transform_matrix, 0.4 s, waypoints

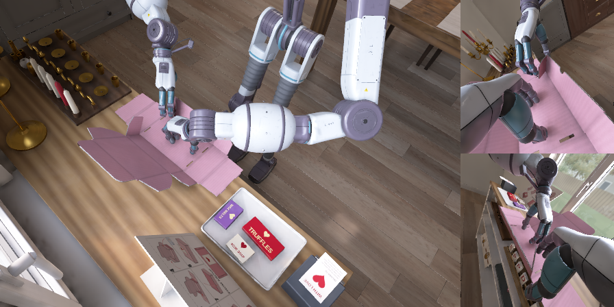R 479 -114 810, 15 13 -98, 71 67 19, 81, tips 22 7 153, 30 109 154, 5 109 155. L 552 40 783, 0 0 -100, -6 100 0, 62, tips 21 -17 153, 30 -99 155, 6 -99 155. Camera 956 562 1720, -44 -34 -83, -68 73 6
right matrix: -0.687 0.712 0.145 0.479 0.727 0.675 0.128 -0.114 -0.007 0.193 -0.981 0.810; gripper: 0.081; thumb: 0.022 0.007 0.153; index: 0.030 0.109 0.154; middle: 0.005 0.109 0.155
left matrix: -0.998 -0.065 -0.003 0.552 -0.065 0.998 -0.004 0.040 0.003 -0.003 -1.000 0.783; gripper: 0.062; thumb: 0.021 -0.017 0.153; index: 0.030 -0.099 0.155; middle: 0.006 -0.099 0.155

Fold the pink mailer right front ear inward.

right matrix: -0.672 0.722 0.167 0.468 0.741 0.656 0.144 -0.104 -0.006 0.220 -0.975 0.810; gripper: 0.082; thumb: 0.021 0.008 0.153; index: 0.030 0.108 0.154; middle: 0.006 0.109 0.154
left matrix: -0.998 -0.055 -0.006 0.551 -0.055 0.998 -0.003 0.041 0.006 -0.003 -1.000 0.771; gripper: 0.058; thumb: 0.018 -0.020 0.153; index: 0.030 -0.098 0.155; middle: 0.006 -0.100 0.155
